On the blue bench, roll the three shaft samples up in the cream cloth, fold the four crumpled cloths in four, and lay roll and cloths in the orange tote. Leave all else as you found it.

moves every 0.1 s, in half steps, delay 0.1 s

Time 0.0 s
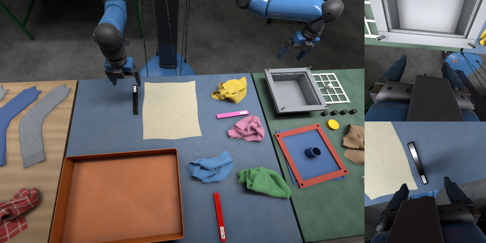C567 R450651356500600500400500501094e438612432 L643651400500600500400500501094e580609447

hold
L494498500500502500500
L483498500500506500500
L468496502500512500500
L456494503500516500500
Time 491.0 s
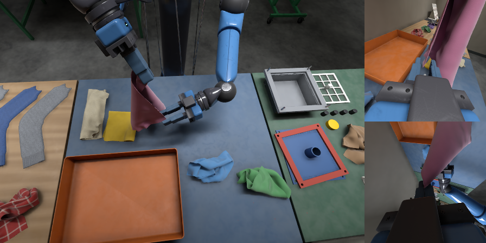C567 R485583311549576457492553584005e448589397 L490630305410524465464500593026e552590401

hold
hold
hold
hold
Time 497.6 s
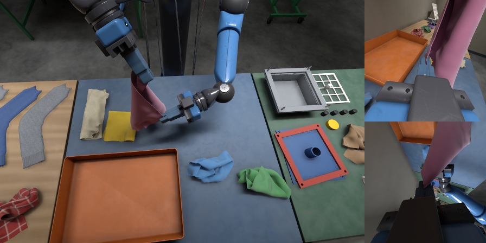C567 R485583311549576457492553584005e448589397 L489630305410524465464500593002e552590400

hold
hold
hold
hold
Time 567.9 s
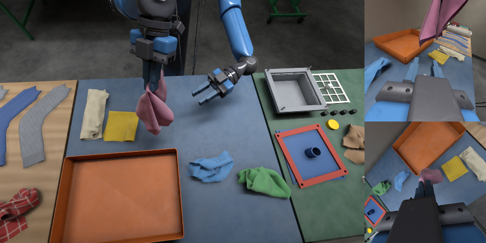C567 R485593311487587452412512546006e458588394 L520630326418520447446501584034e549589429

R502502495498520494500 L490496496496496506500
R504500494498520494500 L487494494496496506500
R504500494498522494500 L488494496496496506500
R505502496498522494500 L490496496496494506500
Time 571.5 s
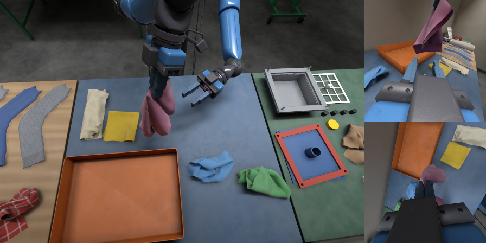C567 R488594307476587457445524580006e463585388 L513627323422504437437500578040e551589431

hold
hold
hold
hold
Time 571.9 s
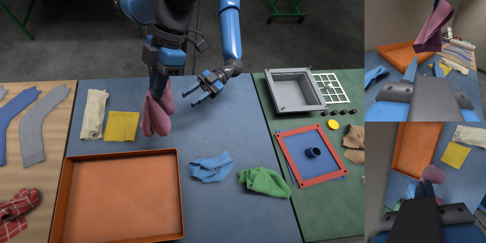C567 R488594307476587457445524580006e463585388 L513627323422504437437500578040e551589431

hold
hold
hold
hold
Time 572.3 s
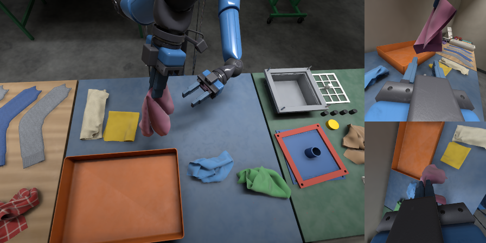C567 R488594307476587457445524580006e463585388 L513627323422504437437500578040e551589431

hold
hold
hold
hold
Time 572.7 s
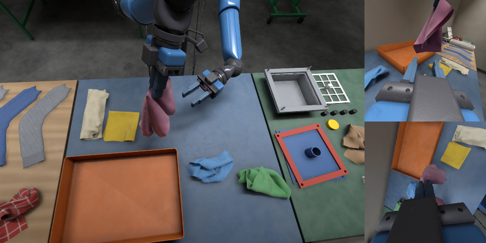C567 R488594307476587457445524580006e463585388 L513627323422504437437500578040e551589431

hold
hold
hold
hold
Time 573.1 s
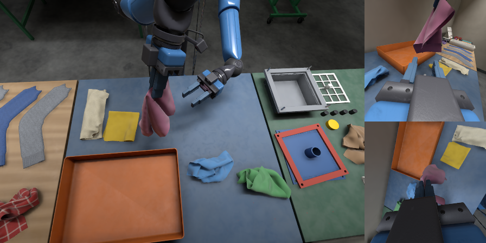C567 R488594307476587458445524580006e463585388 L513627323422504437437500578040e551589431

hold
hold
hold
hold
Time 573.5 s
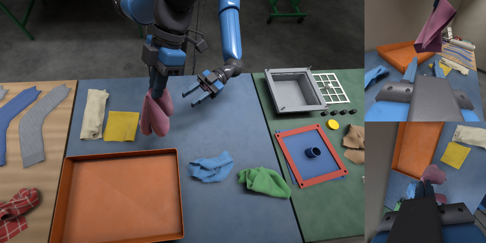C567 R488594307476587457445524580006e463585388 L513627323422504437437500578040e551589431

hold
hold
hold
hold
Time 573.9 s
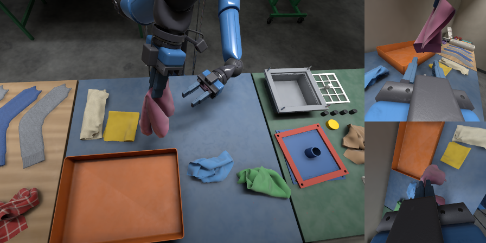C567 R488594307476587457445524580006e463585388 L513627323422504437437500578040e551589431

hold
hold
hold
hold
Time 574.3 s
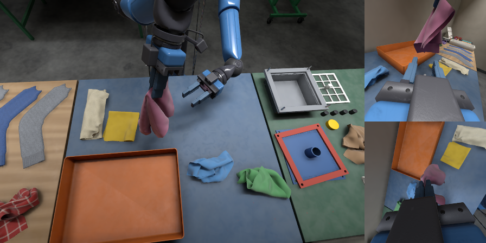C567 R488594307476587457445524580006e463585388 L513627323422504437437500578040e551589431

hold
hold
hold
hold
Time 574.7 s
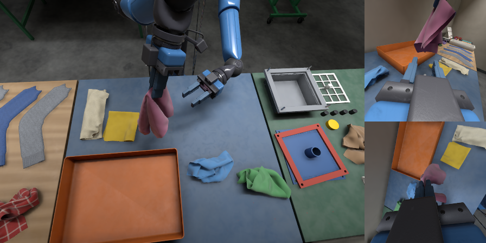C567 R488594307476587457445524580006e463585388 L513627323422504437437500578040e551589431

hold
hold
hold
hold
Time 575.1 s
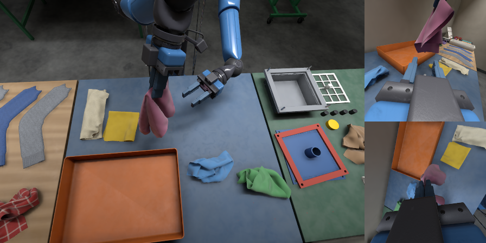C567 R488594307476587458445524580006e463585388 L513627323422504437437500578040e551589431

hold
hold
hold
hold
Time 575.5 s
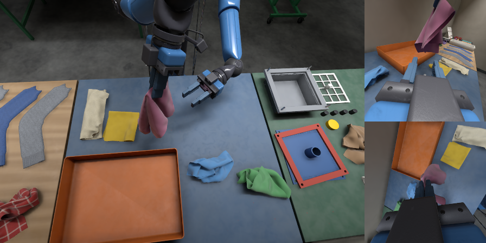C567 R488594307476587457445524580006e463585388 L513627323422504437437500578040e551589431

hold
hold
hold
hold
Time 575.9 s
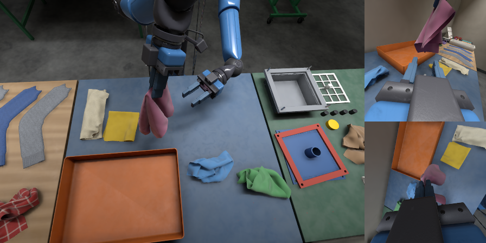C567 R488594307476587457445524580006e463585388 L513627323422504437437500578040e551589431

hold
hold
hold
hold
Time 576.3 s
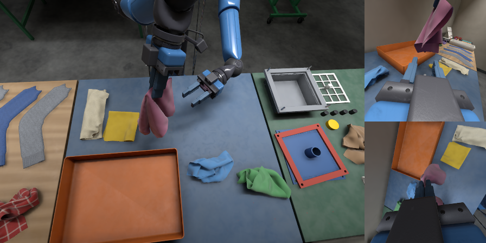C567 R488594307476587457445524580006e463585388 L513627323422504437437500578040e551589431

hold
hold
hold
hold
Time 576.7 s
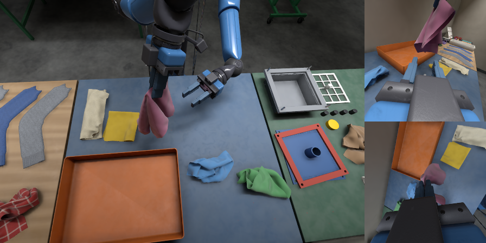C567 R488594307476587457445524580006e463585388 L513627323422504437437500578040e551589431

hold
hold
hold
hold
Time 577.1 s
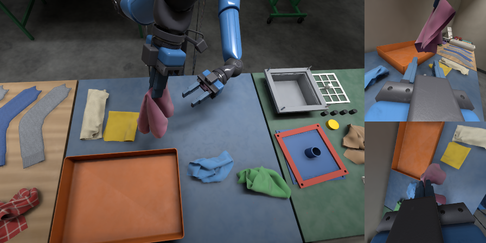C567 R488594307476587457445524580006e463585388 L513627323422504437437500578040e551589431

hold
hold
L497498497498498501500
L495496493
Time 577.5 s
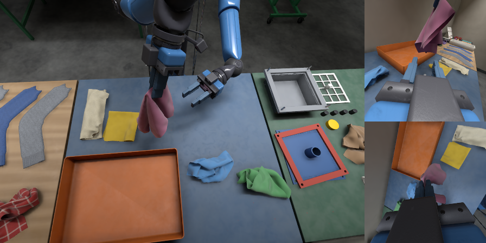C567 R488594307476587457445524580006e463585388 L513627323422504437437500578040e551589431

L492494490499496503500
L491492488497494503500
L487490484495494504500
L486488480495492504500
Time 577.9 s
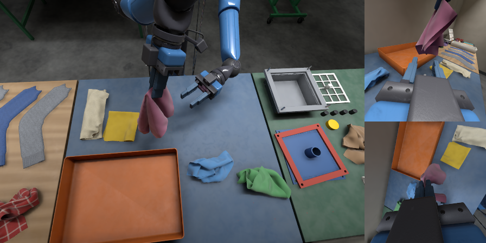C567 R488594307476587457445524580006e463585388 L511626321424502435435500576040e552589431

L481486475496490506500
L479484474494490507500
L476486473494492507500
L476488473497494503500
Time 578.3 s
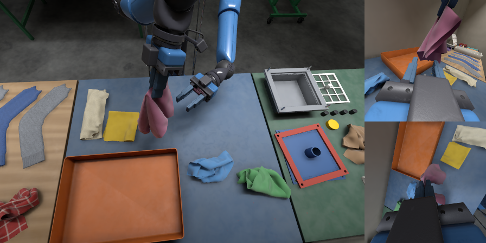C567 R488594307476587457445524580006e463585388 L507623316429496430430500571040e554590428

L475492471498496501500
L474496472
L475496475
L479498480
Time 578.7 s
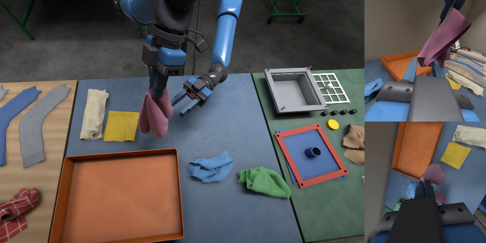C567 R488594307476587457445524580006e463585388 L501621309431493428428500569040e555591422

L484498483
L488498487
L490498491
L493500494
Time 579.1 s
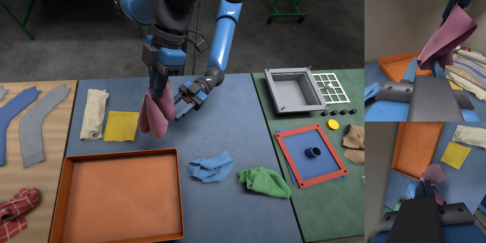C567 R488594307476587457445524580006e463585388 L497621305431493428428500569040e554591418

hold
hold
R500500500
hold
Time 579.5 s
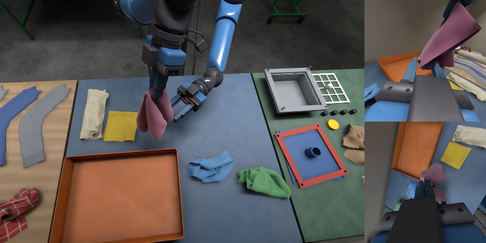C567 R488594307476587457445524580006e463585388 L497621305431493428428500569040e554591417

hold
hold
hold
hold
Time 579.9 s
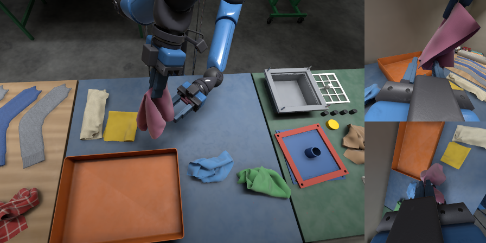C567 R488594307476587457445524580006e463585388 L497621305431493428428500569040e554591417

hold
hold
hold
hold
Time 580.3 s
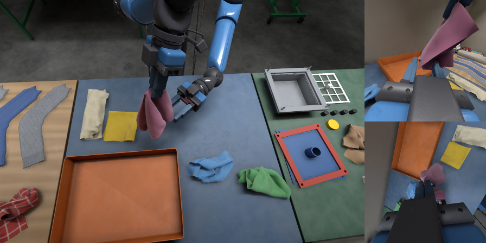C567 R488594307476587457445524580006e463585388 L497621305431493428428500569040e554591417

hold
hold
hold
hold
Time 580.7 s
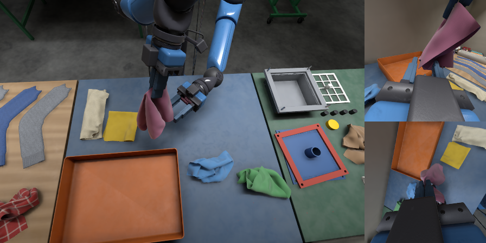C567 R488594307476587458445524580006e463585388 L497621305431493428428500569040e554591417

hold
hold
hold
hold
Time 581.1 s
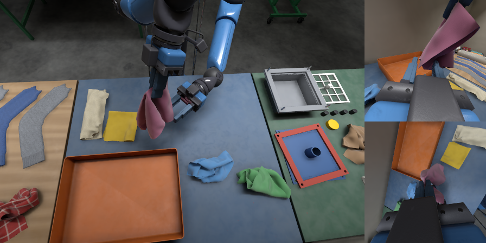C567 R488594307476587457445524580006e463585388 L497621305431493428428500569040e554591417

hold
hold
hold
hold
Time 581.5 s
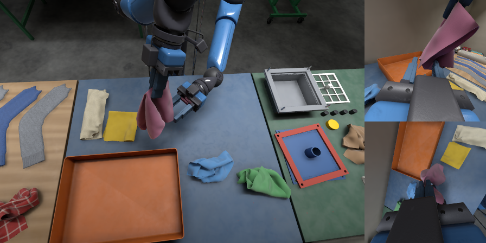C567 R488594307476587457445524580006e463585388 L497621305431493428428500569040e554591417

hold
hold
hold
hold
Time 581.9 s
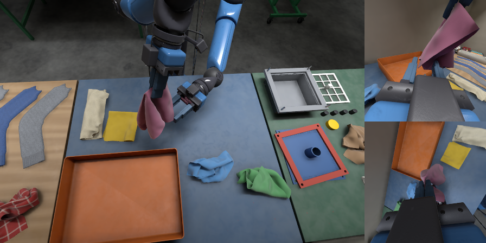C567 R488594307476587457445524580006e463585388 L497621305431493428428500569040e554591417

hold
hold
hold
hold
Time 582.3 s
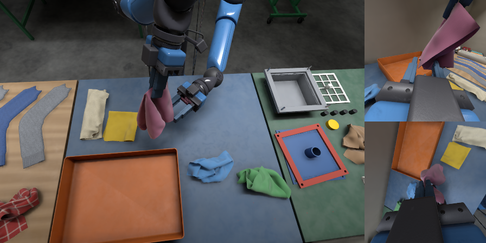C567 R488594307476587457445524580006e463585388 L497621305431493428428500569040e554591417

hold
hold
hold
hold
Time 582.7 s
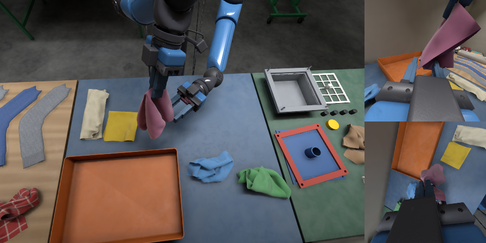C567 R488594307476587457445524580006e463585388 L497621305431493428428500569040e554591417

hold
hold
hold
hold
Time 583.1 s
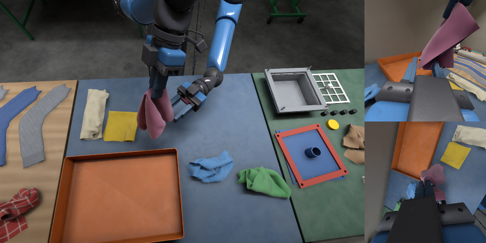C567 R488594307476587457445524580006e463585388 L497621305431493428428500569040e554591417

hold
hold
hold
hold
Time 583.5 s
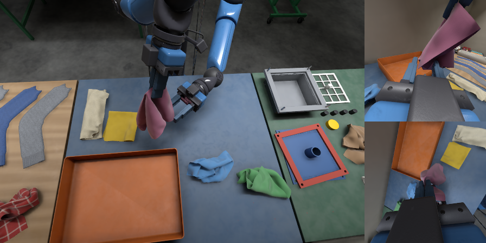C567 R488594307476587457445524580006e463585388 L497621305431493428428500569040e554591417

hold
L501498502500502500497
L504500505500504500500
L507500508500506500500
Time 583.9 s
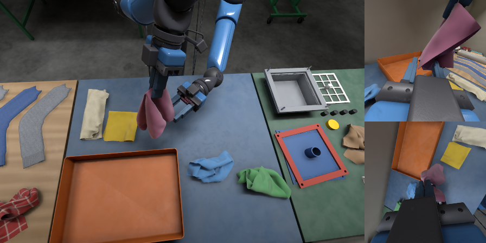C567 R488594307476587457445524580006e463585388 L497621305430493429429500570040e554591417

L509500512500510500500
L513500512500514500500
L514502514500516500497
L513502512500516500500
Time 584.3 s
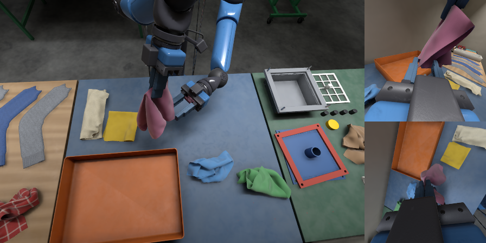C567 R488594307476587457445524580006e463585388 L499621307425493434433500575037e554591417

L512502508500516500500
L511502506500516500500
L509502507500518500496
L509502505500518500500
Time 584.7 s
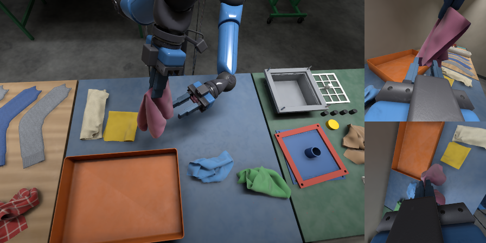C567 R488594307476587457445524580006e463585388 L502622309418493443443500582034e553591415

L509502505500516500500
L509502505500514500500
L508502503500512500500
L505502502500508500500
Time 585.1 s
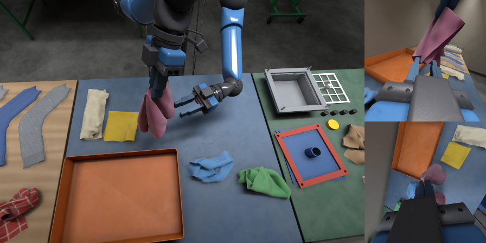C567 R488594307476587457445524580006e463585388 L504622310412493454454500589030e553591409

L503502503500504500500
hold
hold
hold
